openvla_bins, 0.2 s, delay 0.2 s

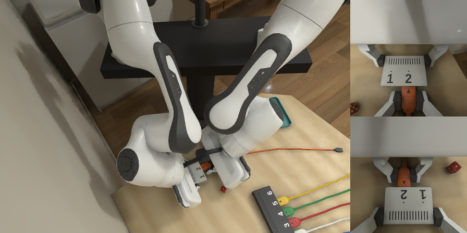R 48 186 715, 55 29 79, 36 77 -53, 70. L 104 160 729, -58 63 51, -36 -76 53, 21. Camera 722, -9 -54 -84

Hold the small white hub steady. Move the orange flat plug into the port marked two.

128 129 128 128 128 128 255 128 128 128 128 128 128 121
